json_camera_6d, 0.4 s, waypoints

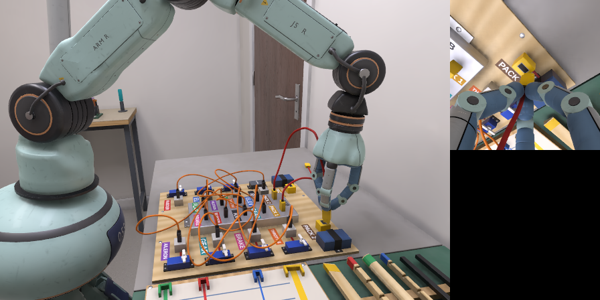R 205 103 591, -9 95 31, 44 32 -84, 3, tips 0 -10 148, 8 4 147, -8 5 147. Base. Camera 367, -4 -95 -31
{"arm": {"position": [0.205, 0.103, 0.591], "rotation": [0.895, -0.059, 0.442, 0.436, 0.320, -0.841], "gripper": 0.003, "thumb": [0.000, -0.010, 0.148], "index": [0.008, 0.004, 0.147], "middle": [-0.008, 0.005, 0.147]}, "base": [0.000, 0.000, 0.000]}

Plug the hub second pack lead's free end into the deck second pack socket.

{"arm": {"position": [0.201, 0.111, 0.603], "rotation": [0.790, -0.160, 0.592, 0.613, 0.249, -0.750], "gripper": 0.000, "thumb": [0.000, -0.008, 0.147], "index": [0.007, 0.003, 0.147], "middle": [-0.008, 0.004, 0.146]}, "base": [0.000, 0.000, 0.000]}
